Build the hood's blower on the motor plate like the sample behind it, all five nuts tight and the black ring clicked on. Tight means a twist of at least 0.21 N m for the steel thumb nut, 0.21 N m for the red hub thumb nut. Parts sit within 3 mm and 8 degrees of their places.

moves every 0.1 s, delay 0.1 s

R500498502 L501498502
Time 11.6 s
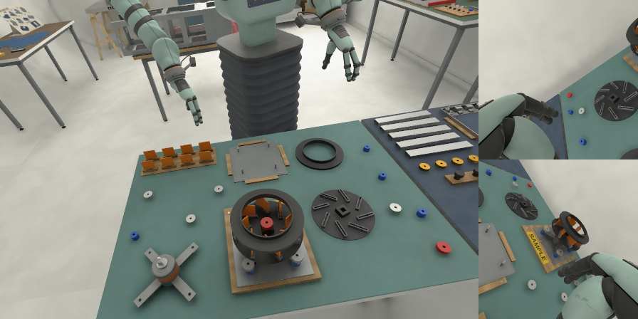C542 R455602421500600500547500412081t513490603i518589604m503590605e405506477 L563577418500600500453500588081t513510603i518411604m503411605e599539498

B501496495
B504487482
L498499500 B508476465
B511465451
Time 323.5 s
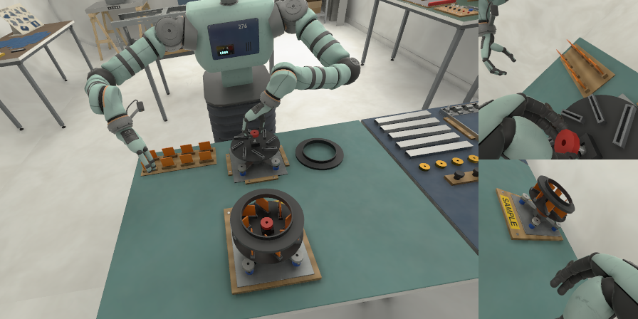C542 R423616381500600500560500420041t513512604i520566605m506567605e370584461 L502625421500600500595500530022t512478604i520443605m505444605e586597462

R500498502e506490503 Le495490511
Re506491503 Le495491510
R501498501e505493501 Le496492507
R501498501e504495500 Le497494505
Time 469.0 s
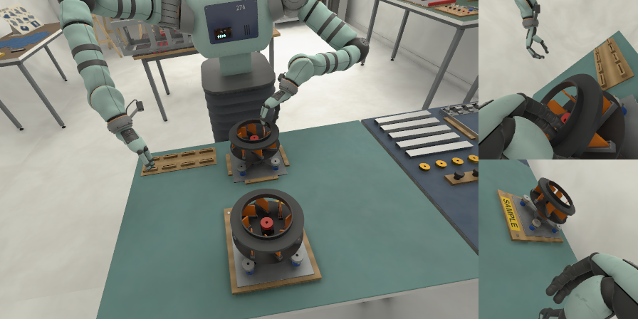C542 R423616381500600500562500421014t512526604i520553605m506553605e391519446 L516624432484598488578521560031t513484605i518441605m503440605e603591491

Lt500495500i500505500m500505500
Lt500494500i500501500m500501500
Lt500498500i500502500
Lt500493498i500505499m500502499
Lt500488497i500509498m500505499
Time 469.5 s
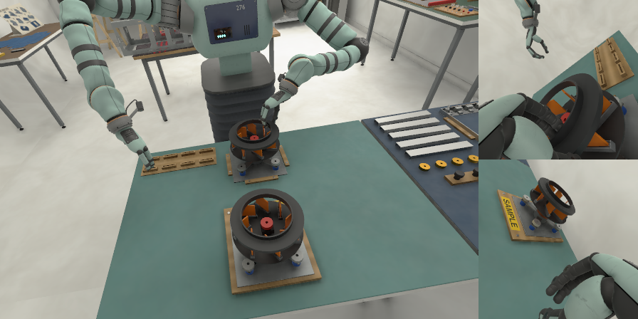C542 R423616381500600500562500421014t512526604i520553605m506553605e391519446 L516624432484598488578521560025t513480605i518443606m503442606e603591491

L500498501t501486496i500511497m500506498
L500497501
Lt501486496i499511497m500507498
hold
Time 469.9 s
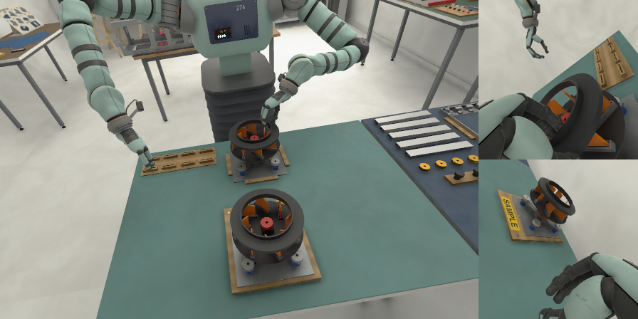C542 R423616381500600500562500421014t512526604i520553605m506553605e391519446 L516624432484598488578520560023t513479605i518444606m503443605e603591491

hold
hold
hold
Lt501490498i500507498m500504499
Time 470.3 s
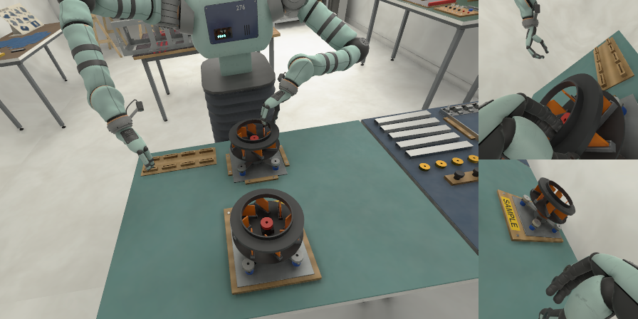C542 R423616381500600500562500421014t512526604i520553605m506553605e391519446 L516624432484598488578520560023t513479604i518444606m503443606e603591491

L501497501500499500500t500498500i500502500m500501500
Lt500501500i500499500m500499500
Lt500501500i500498500m500498500
L501497501t500502500i500498500m500498500
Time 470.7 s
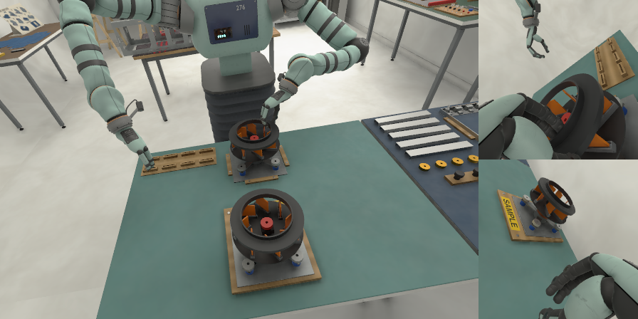C542 R423616381500600500562500421014t512526604i520553605m506553605e391519446 L516623432484598488577520560025t513481605i518443606m503443606e603591491

L500495501t500502500i500498500m500497500
L500487501t500506500i500493500m500493500
L502479501t500511499i500488499m500489499
L511478497501498500500t500515499i500484499m500485499e508487497
